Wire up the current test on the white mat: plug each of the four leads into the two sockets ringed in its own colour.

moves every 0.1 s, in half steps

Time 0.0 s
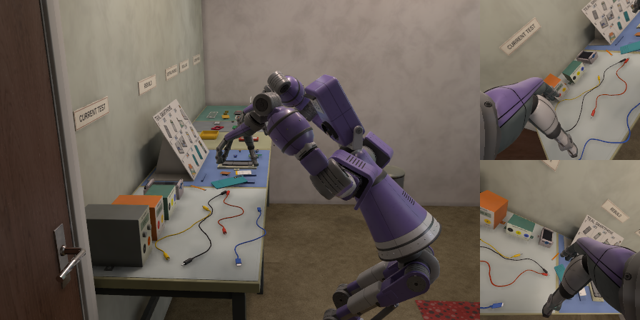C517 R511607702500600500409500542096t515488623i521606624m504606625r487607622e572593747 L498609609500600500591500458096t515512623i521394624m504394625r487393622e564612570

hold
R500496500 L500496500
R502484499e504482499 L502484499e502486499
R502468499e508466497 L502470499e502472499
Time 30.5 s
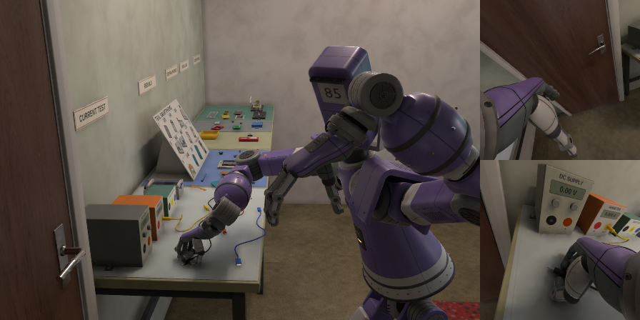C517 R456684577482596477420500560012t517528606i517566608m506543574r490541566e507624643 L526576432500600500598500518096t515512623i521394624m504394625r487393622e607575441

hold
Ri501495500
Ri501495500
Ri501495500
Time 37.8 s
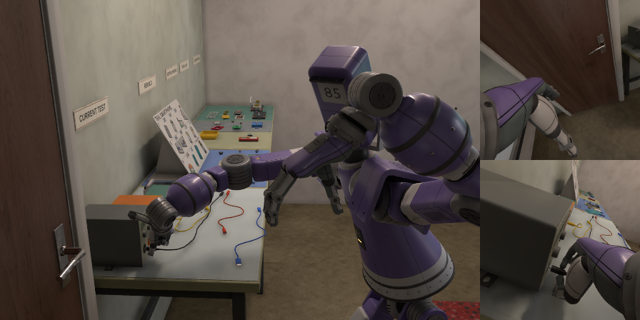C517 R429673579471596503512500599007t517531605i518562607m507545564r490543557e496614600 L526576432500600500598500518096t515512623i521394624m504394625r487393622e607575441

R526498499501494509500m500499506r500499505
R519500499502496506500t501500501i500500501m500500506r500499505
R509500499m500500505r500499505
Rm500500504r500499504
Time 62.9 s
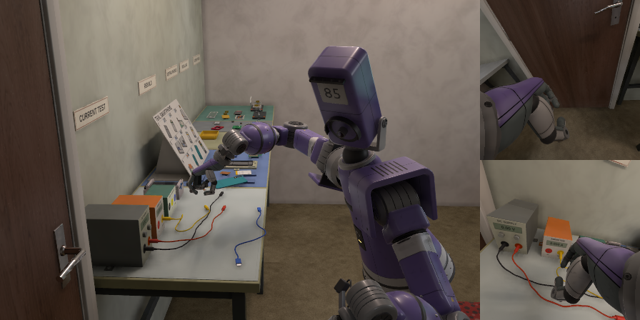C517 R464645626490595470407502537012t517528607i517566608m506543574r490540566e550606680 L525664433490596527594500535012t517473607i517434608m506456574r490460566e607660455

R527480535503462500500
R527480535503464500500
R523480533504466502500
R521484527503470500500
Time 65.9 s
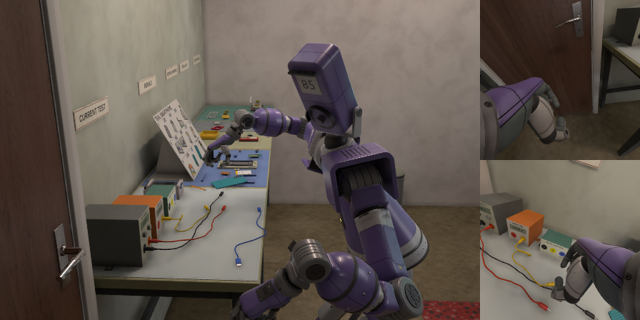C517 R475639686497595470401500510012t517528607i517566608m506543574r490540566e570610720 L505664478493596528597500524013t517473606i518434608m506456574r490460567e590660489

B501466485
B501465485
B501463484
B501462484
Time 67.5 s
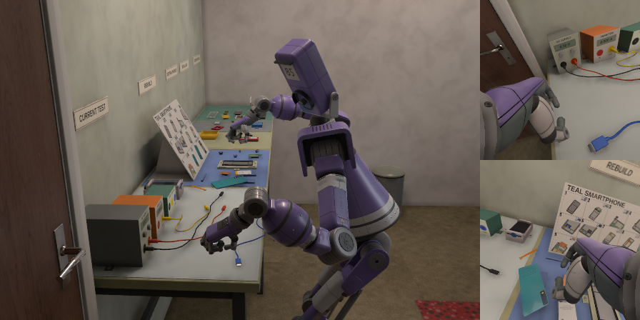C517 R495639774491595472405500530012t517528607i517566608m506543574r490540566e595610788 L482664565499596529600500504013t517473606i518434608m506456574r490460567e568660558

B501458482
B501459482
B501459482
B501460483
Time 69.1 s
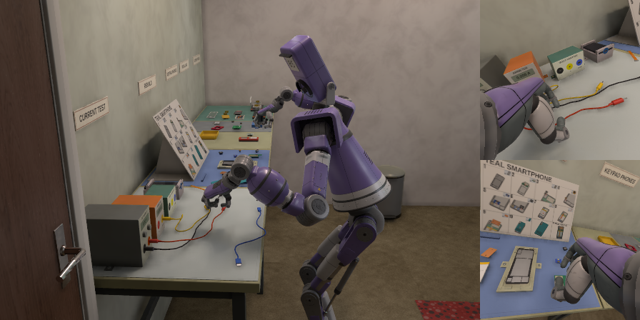C517 R528639849486595474412500547012t517528607i517566608m506543574r490540566e629610846 L477664646504596528599500486013t517473606i518434608m506456574r490460567e560660624

B501475489
B500477490
B500478490
B501480491
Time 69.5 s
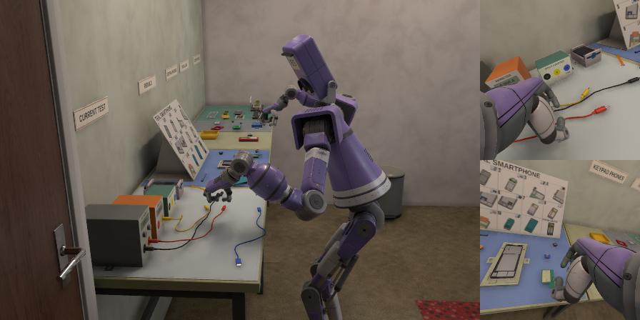C517 R534639860485595474413500549012t517528607i517566608m506543574r490540566e636610854 L477664657505596528599500483013t517473606i518434608m506456574r490460567e560660635

B501482492
B501484493
B500486494
B500487495
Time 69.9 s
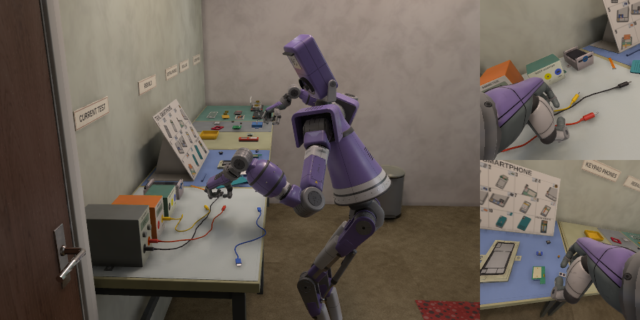C517 R539639869485595474414500551012t517528607i517566608m506543574r490540566e641610860 L478664668506596528598500481013t517473606i518434608m506456574r490460567e560660642

B500489495
B501492496
B501494497
B500496498
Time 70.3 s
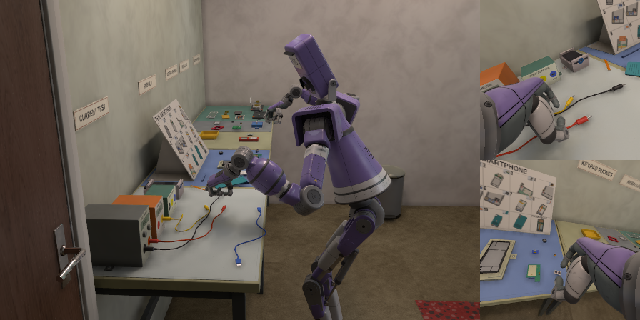C517 R542639872484595475415500552012t517528607i517566608m506543574r490540566e643610864 L478664672506596528598500480013t517473606i518434608m506456574r490460567e560660647

B500497499
hold
hold
hold
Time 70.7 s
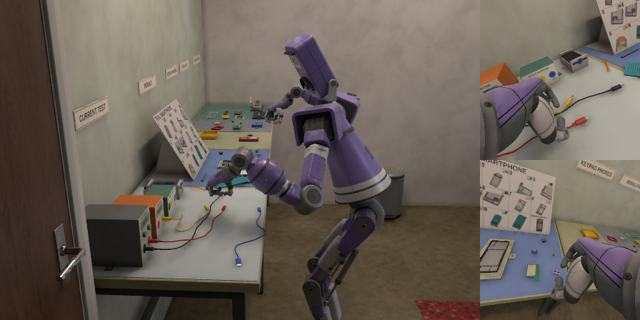C517 R542639873484595475415500552012t517528607i517566608m506543574r490540566e644610864 L478664673506596528598500479013t517473606i518434608m506456574r490460567e560660647

hold
hold
hold
hold
L503504515
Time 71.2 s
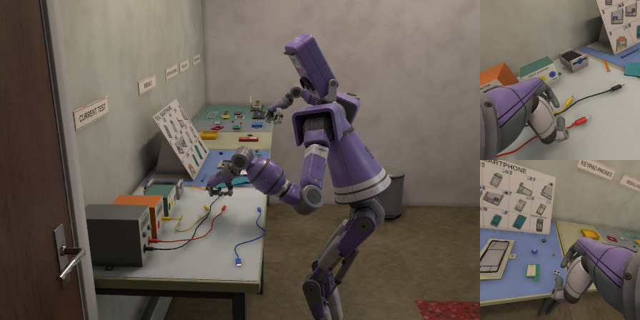C517 R542639873484595475415500552012t517528607i517566608m506543574r490540566e644610864 L478664673506596528598500480013t517473606i518434608m506456574r490460567e560660647

L508508529
L512518541
L512528545
L507540531503498500500
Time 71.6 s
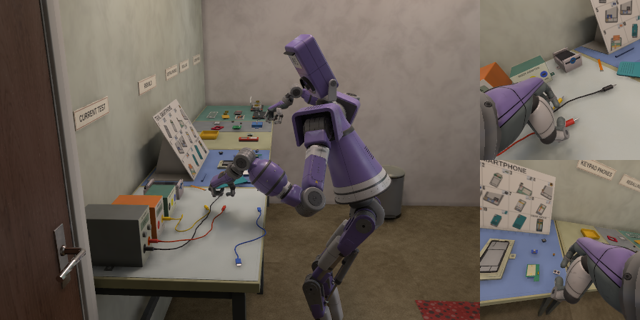C517 R542639873484595475415500552012t517528607i517566608m506543574r490540566e644610864 L481669682506596528598500480013t517473606i518434608m506456574r490460567e562663650

L504550512
L500556500500500500500
L500556500
L500548500
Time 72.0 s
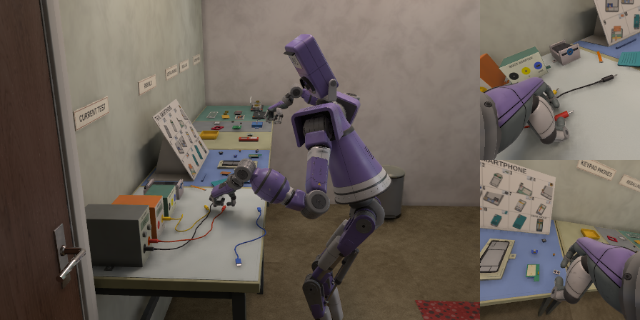C517 R542639873484595475415500552012t517528607i517566608m506543574r490540566e644610864 L481680682506596529598500480013t517473606i518434608m506456574r490460567e567667653

L500538500
L500520500
hold
hold
Lt500498501i500503500
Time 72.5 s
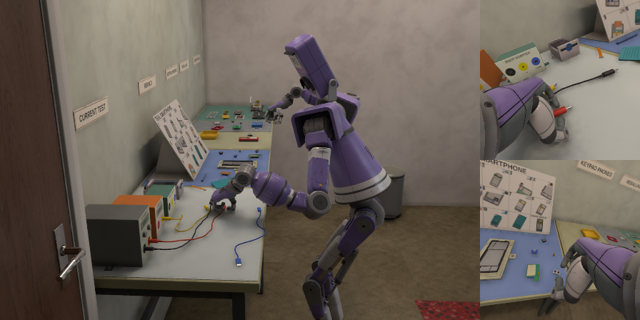C517 R542639873484595475415500552012t517528607i517566608m506543574r490540566e644610864 L481684682506596529598500480013t517473606i518434608m506456574r490460567e569668654

Lt500495500i500505500
hold
Lt500496500i500505500
Li501505500
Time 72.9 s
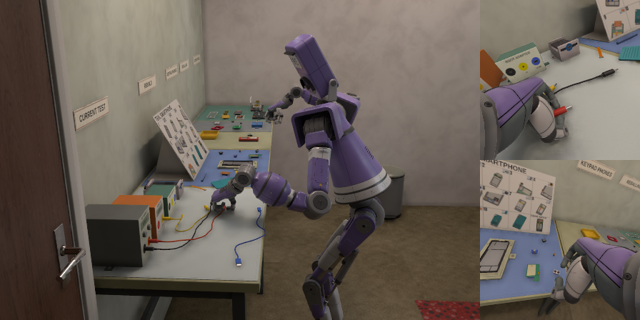C517 R542639873484595475415500552012t517528607i517566608m506543574r490540566e644610864 L481683682506596528598500480007t518469606i518439608m506456574r490460567e569668654

Lt500497500
Lt500497500i501505500
Lt500496500i500505500
Li499500500
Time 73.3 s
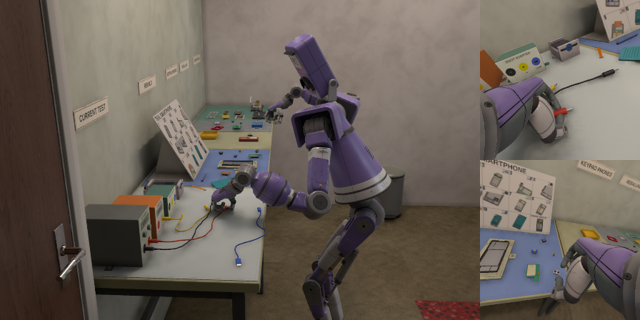C517 R542639873484595475415500552012t517528607i517566608m506543574r490540566e644610864 L481683682506596529598500480003t518467606i518443608m506456574r490460567e569668654

Lt500498499i500502498m500500499r500500499
Lt500496498i501505497m500500497r500500497
Lt501494497i502508496
Lm500500497r500500497
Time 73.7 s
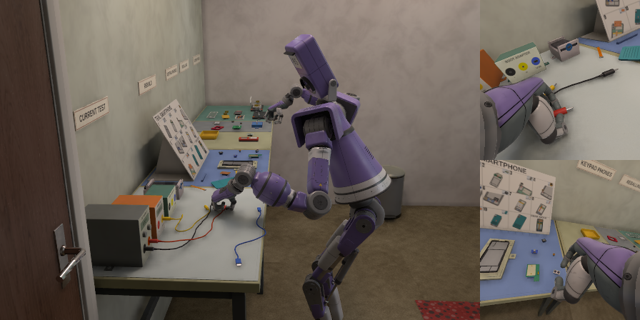C517 R542639873484595475415500552012t517528607i517566608m506543574r490540566e644610864 L481684682506596529598500480001t518466606i519443607m507456572r490460564e569668654

Lt500493497i501508497m500500497r500500497
Lm500500497r500500497
Lm500500497r500500497
hold
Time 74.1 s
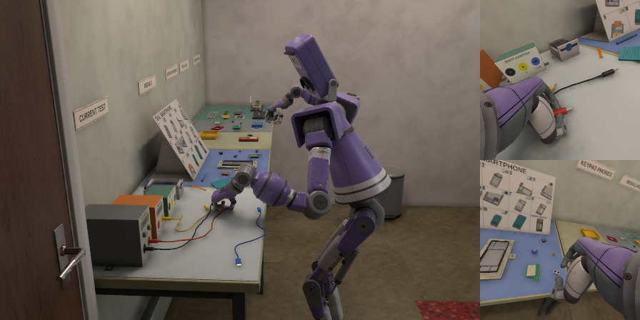C517 R542639873484595475415500552012t517528607i517566608m506543574r490540566e644610864 L481684682506596529598500480001t518466606i519444607m507456568r490460560e569668654

L499500498m500500497r500499497
L499488498
L498474497500496500500m500500497r500499498
L491460487500488500500t501495497i502506496m500500497r500499498
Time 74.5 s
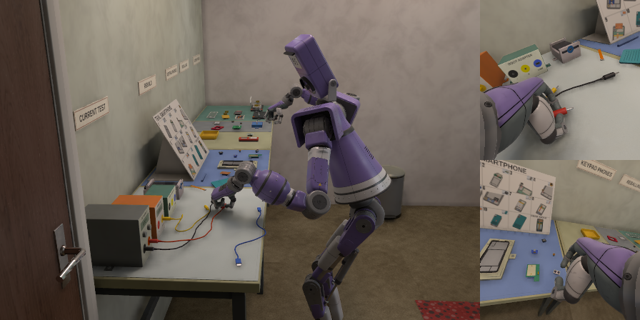C517 R542639873484595475415500552012t517528607i517566608m506543574r490540566e644610864 L480680682505596529598500482001t517466606i518443608m507456564r490458557e568667654

L484458474502478499500t501497499i501504498m500499498
L477458465503470498500t500498499r500499500
L474462457500464497500i500504498m500500501
L472464456500462497500r500500501
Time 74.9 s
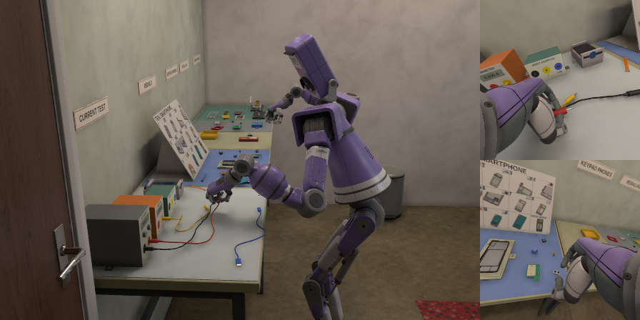C517 R542639873484595475415500552012t517528607i517566608m506543574r490540566e644610864 L475672674500595530600498505002t518466606i519443608m507456564r490457557e563665652

L472466456502460499500m500500502
L472470456502460499500
L472474454500462497500
L469480453500462497500
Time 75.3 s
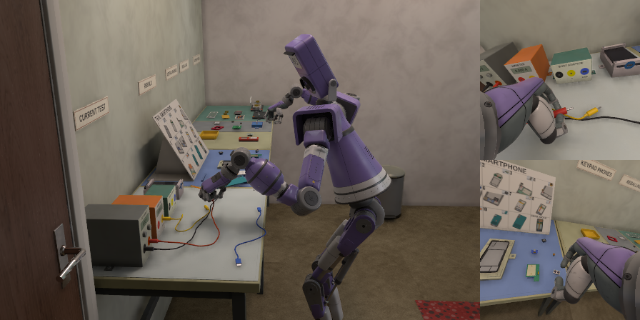C517 R542639873484595475415500552012t517528607i517566608m506543574r490540566e644610864 L469665664493595531594496533002t518466606i519443608m507455565r490458557e558662650

L468484451502462499500
L468488451502462499500
L467490450500462497500
L467496450500462497500r500500501
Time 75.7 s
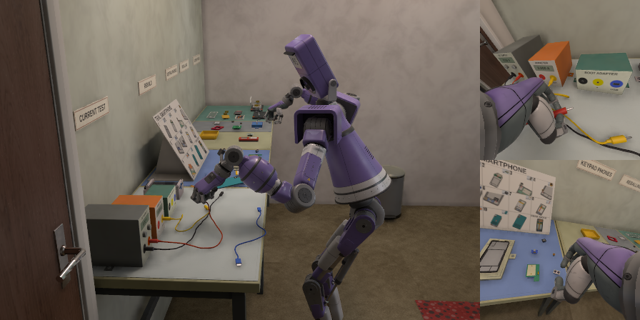C517 R542639873484595475415500552012t517528607i517566608m506543574r490540566e644610864 L462663654486595529582494557002t518466606i519443608m507455565r490458557e552659649

L467500450500462497500
L467504450499460498500
L467506450500462500500t500497498i501505497
L467508450502462499500t500497499
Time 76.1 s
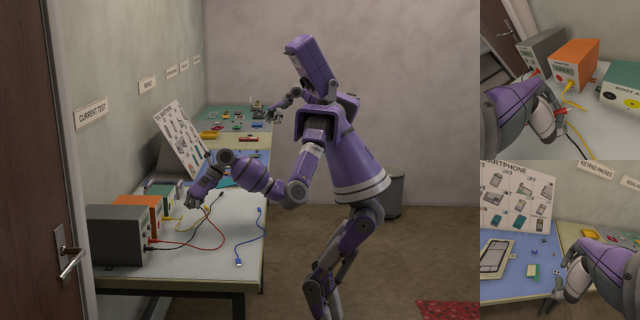C517 R542639873484595475415500552012t517528607i517566608m506543574r490540566e644610864 L455664643480595525563493578002t518466606i519443608m507455565r490458558e546656650

L467510450502462499500t500498499i501504498
L467514450500460497500t500497499i501505498m500500499r500500499
L468516451499460498500t501496498i501505497
L468520451499460498500t501495498i501506497m500500498r500499498
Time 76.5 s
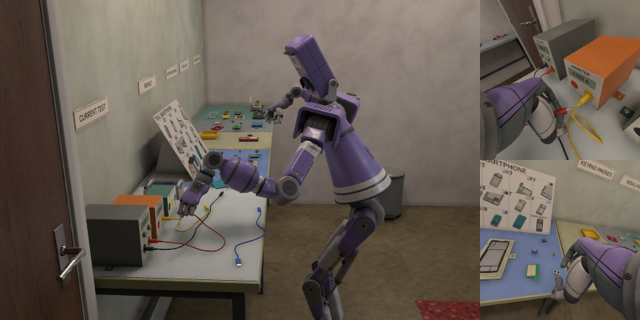C517 R542639873484595475415500552012t517528607i517566608m506543574r490540566e644610864 L448667632475595519537491592002t518466606i519443608m507455564r490458557e539652651

L468522454502462499500t500494497i501507496
L470522458502464499500t500493497
L472520461500468500500i501508496
L482516471499476498500
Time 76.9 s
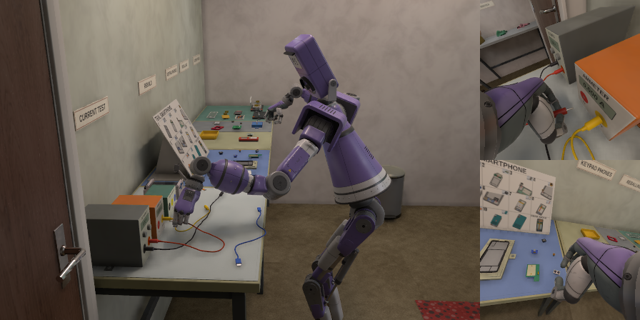C517 R542639873484595475415500552012t517528607i517566608m506543574r490540566e644610864 L441672623472595514514489598002t517466606i519444608m507455563r490457556e530648654

L489508481499484498500
L493504490t501494497i501506496
Lt501497499i501504498
L500500500i501503498
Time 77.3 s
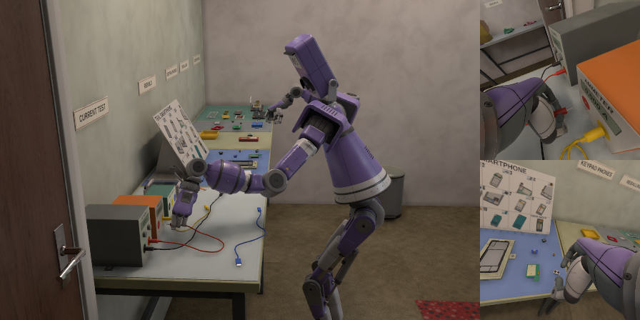C517 R542639873484595475415500552012t517528607i517566608m506543574r490540566e644610864 L440672621472595512509490599002t518466606i519443608m507455563r490457556e527646656

Lt500498499m500500501r500501501
L498500501
L491502501500496500500m500500502
L482504503500492497500
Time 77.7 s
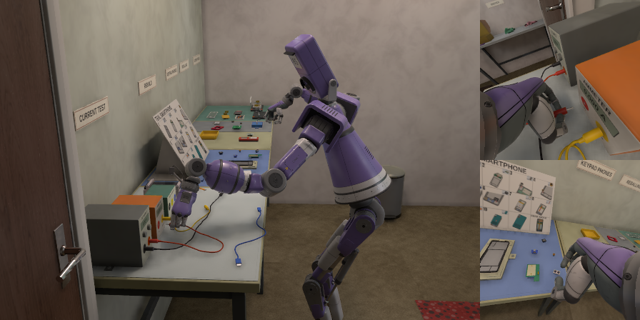C517 R542639873484595475415500552012t517528607i517566608m506543574r490540566e644610864 L439673621472595512507490599002t518466606i519443608m507455565r490458557e526645656

L476504505499490496500
L473502504499490496500
L478502503500492497500
L485500503
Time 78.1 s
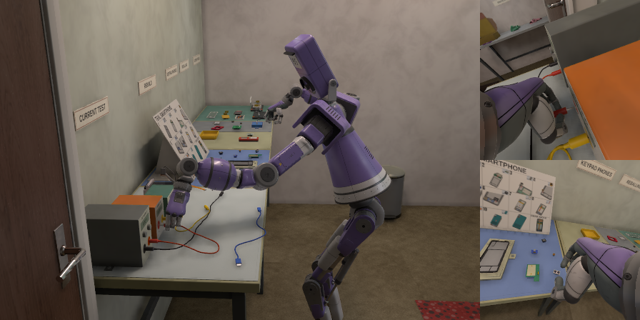C517 R542639873484595475415500552012t517528607i517566608m506543574r490540566e644610864 L434673622474596511500489599002t518466606i519443608m507455565r490458557e520641661

L488500501
L488500501
hold
hold
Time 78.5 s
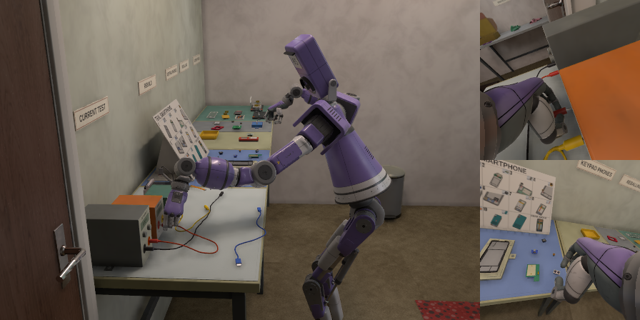C517 R542639873484595475415500552012t517528607i517566608m506543574r490540566e644610864 L433673622474596510500489599002t517466606i519443608m507455565r490458557e517639662

Lt500497498i500504498r500500501
hold
L498500501t501496498i501505497
L496500501t501493497i502508496
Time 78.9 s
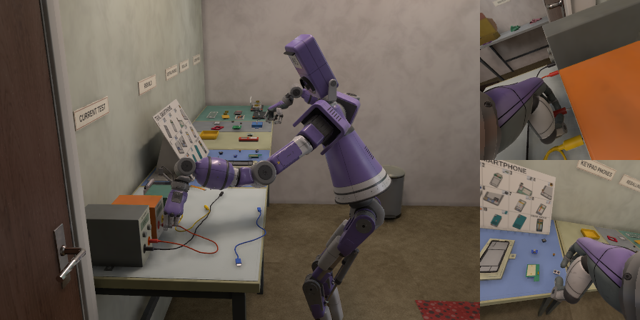C517 R542639873484595475415500552012t517528607i517566608m506543574r490540566e644610864 L433673622474596510500489599002t517466606i519443608m507455565r490458558e517639662

L492500503t501490495i502511494m500500499
L490500502t502487493i502513492r500500499
L488500504t503485492i503515491m500500498
Lt504484491i504517489r500499498
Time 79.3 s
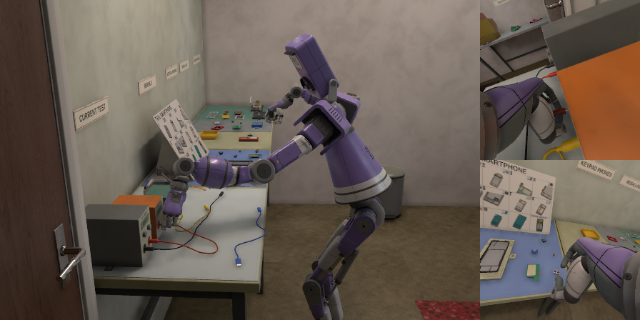C517 R542639873484595475415500552012t517528607i517566608m506543574r490540566e644610864 L432673622474596510500489599000t517465605i519444607m507455564r490458557e516638663

Lt504482490i503519488
Lt504479487i504520486
Li505520485
Lt503483491i503516490
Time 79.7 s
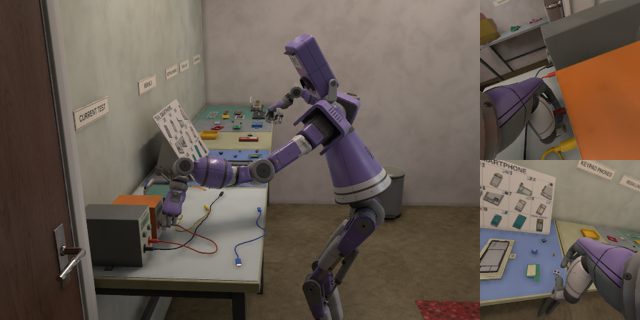C517 R542639873484595475415500552012t517528607i517566608m506543574r490540566e644610864 L431673622474596510500489599000t517465605i519444607m507455563r490457556e516637663

L498500501t501494497i501506497
L500500500t500501500i500501500
Lt500502500i500499500
Lt500502500
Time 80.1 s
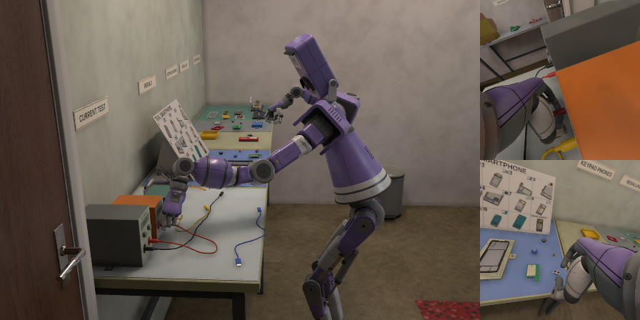C517 R542639873484595475415500552012t517528607i517566608m506543574r490540566e644610864 L431673622474596510500489599003t517467606i518442608m507455563r490457556e516638663

L501500502t500503499i500499499
Lt500504500i499497499
Lt500503500
L502500499t501500500i499497500m500500501r500501501
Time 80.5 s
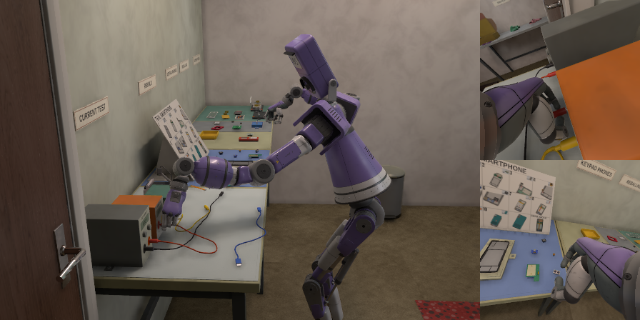C517 R542639873484595475415500552012t517528607i517566608m506543574r490540566e644610864 L431673623474596510500489599008t517471606i518439607m507455563r490457556e516638663

L508500497500502503500t501499500i500498500m500501505r500502505
L515500497499504506500m500500506r500503506
L522498497501506509500t500499501m500500506r500502506
L528496498502508510500m500500506r500501505
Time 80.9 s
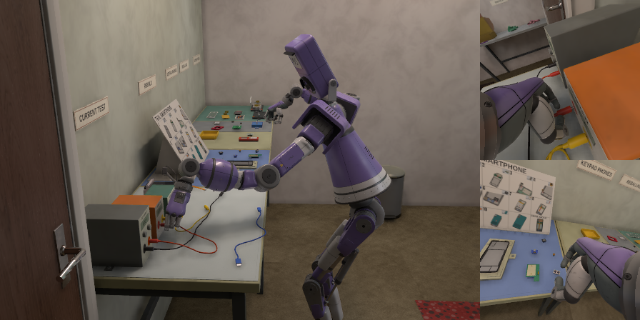C517 R542639873484595475415500552012t517528607i517566608m506543574r490540566e644610864 L435673622470595512504489599008t517469606i518437607m507456570r490460563e521642660

L525498497501508509500r500500504
L518500497499506506500m500500503
L509500499500504503500
hold
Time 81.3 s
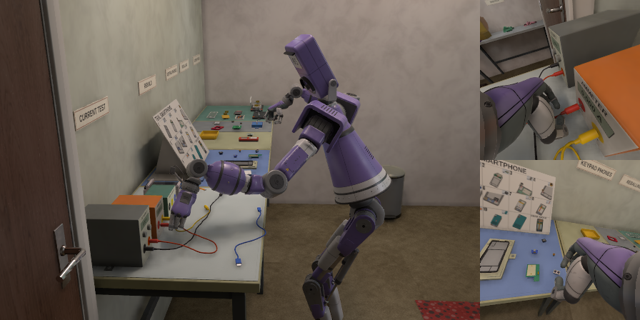C517 R542639873484595475415500552012t517528607i517566608m506543574r490540566e644610864 L438672622466593513509490599007t517469606i518437607m507456574r490460566e527647656

hold
L500500500t500497500i500502501
Lt500495500i500504501
Li500505500
Li500505500
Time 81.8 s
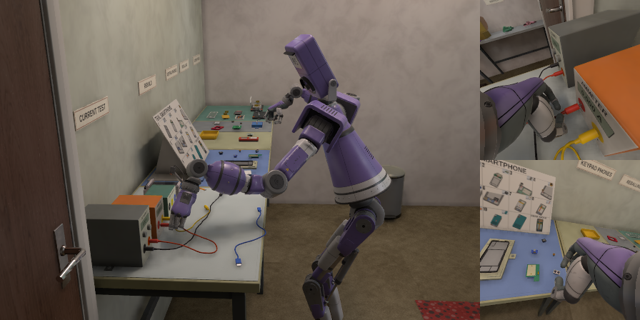C517 R542639873484595475415500552012t517528607i517566608m506543574r490540566e644610864 L438672622467593513509490599001t517465607i518441608m507456574r490460566e527647656

Li501505500
Lt500499500i501505500
Lt500498500i501505500
Lt500497500i500505499
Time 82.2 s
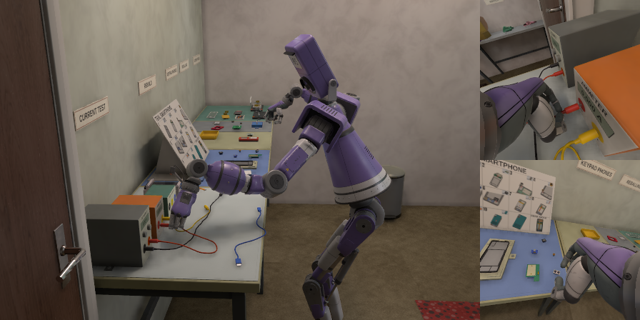C517 R542639873484595475415500552012t517528607i517566608m506543574r490540566e644610864 L438672622467593513509490599000t517463607i519447609m507456574r490460566e527647656

Lt500497500i500500499
L498500501t500495499i500500499
Lt500494499
hold
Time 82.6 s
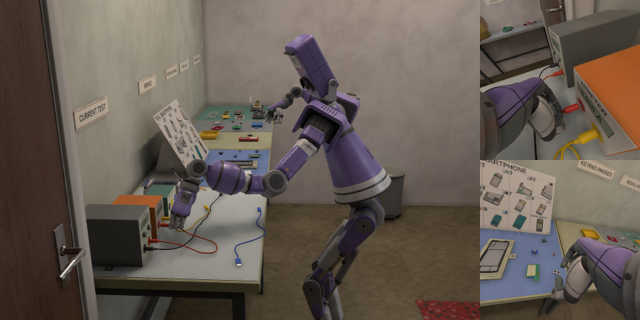C517 R542639873484595475415500552012t517528607i517566608m506543574r490540566e644610864 L438672622467593513508490599000t517461607i519445609m507456574r490460566e527647656

L497500500t501497499
L491500501t502491494i502510494m500500499r500500499
L487498502t504482487i504518487m500500497r500500497
L482498505t505477482i506523481
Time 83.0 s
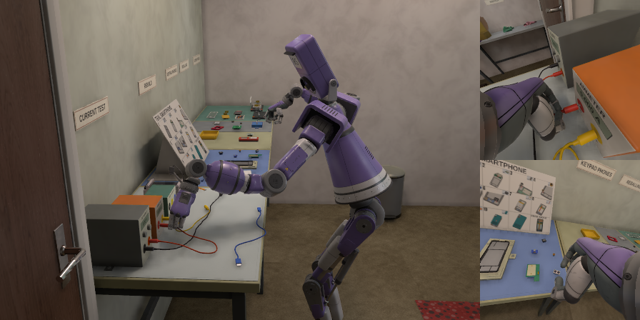C517 R542639873484595475415500552012t517528607i517566608m506543574r490540566e644610864 L437672622467594513508490599000t516459607i519445609m507456573r490460564e526646657

L477498506m500500497r500500497
L473500507m500500497r500500497
L471500508m500500497
Lm500500497r500500497
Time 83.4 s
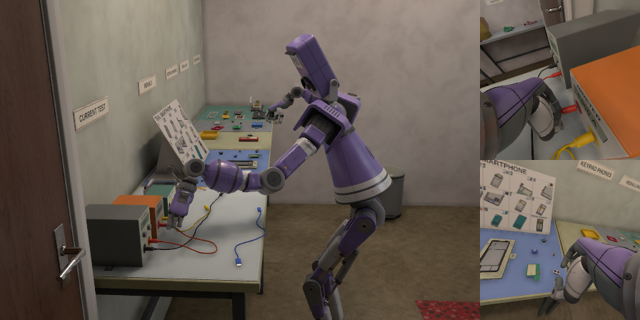C517 R543639873484595475415500552012t517528607i517566608m506543574r490540566e644610864 L436672622467594512508489599000t514459606i519445609m507456569r490460561e524644658

L476500507m500500497
Lm500500497r500499497
hold
Lm500500497
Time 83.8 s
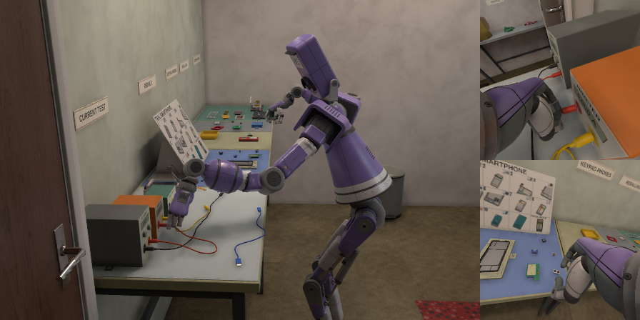C517 R543639873484595475415500552012t517528607i517566608m506543574r490540566e644610864 L436672622467594512507490599000t514459606i519445609m507456565r490459557e524644658

L473500510m500499498r500499499
L471500511
hold
Lr500499499
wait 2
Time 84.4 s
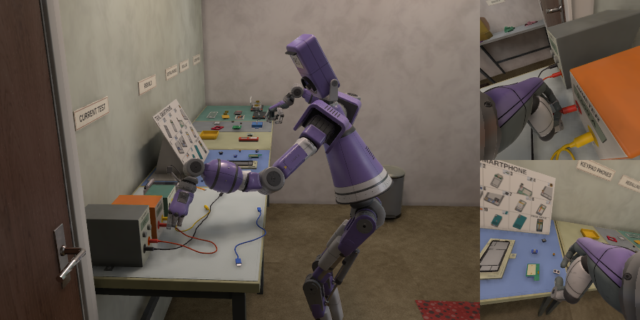C517 R543639873484595475415499552012t517528607i517566608m506543574r490540566e644610864 L436672622467594512507490599000t514458606i519445609m507455563r490457556e524644658

L471500511
L470500514
hold
hold
hold
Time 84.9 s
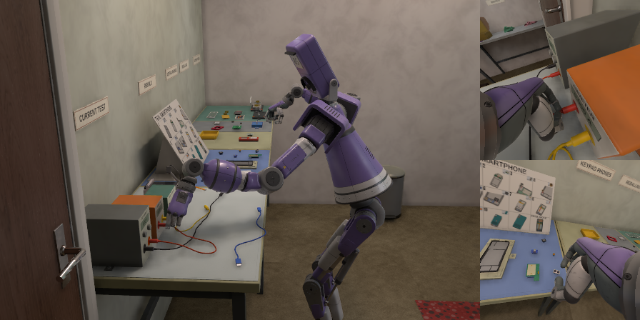C517 R543639873484595475415500552012t517528607i517566608m506543574r490540566e644610864 L435672622467594512507490599000t514459606i519445609m507455563r490457556e523644659

hold
L491498504t507480485i505521484r500500501
L503500500t505492493i502510492m499501504r500501504
L507500500t504506500i500495498m499501508r500503507
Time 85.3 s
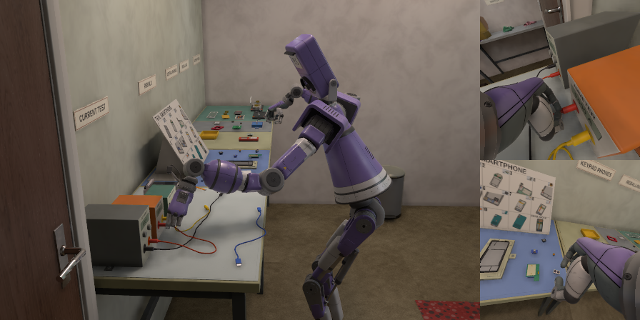C517 R542639873484595475415500553012t517528607i517566608m506543574r490540566e644610864 L435672622466593512508490599000t515459606i519445609m507455564r490458557e525645658

L508498501t503513501i499490499m500500508r500501506
L510486500t502514502i497489500m500500506r500501506
L510476498t500509501i498493500m500500504
L510468498t500502500i499498500
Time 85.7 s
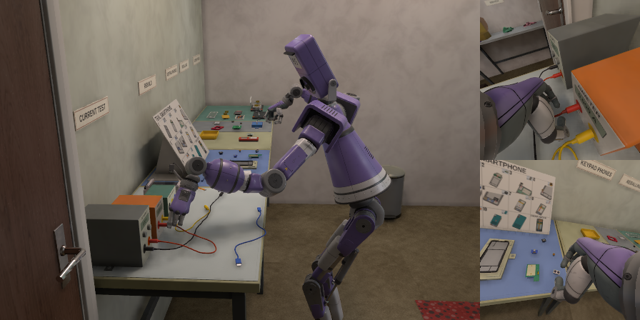C517 R542639873484595475415500553012t517528607i517566608m506543574r490540566e644610864 L437670622466593513509490599013t518472607i518434608m506456573r490460565e526646657

L510472500r500500501
L507482500i500501500
hold
hold
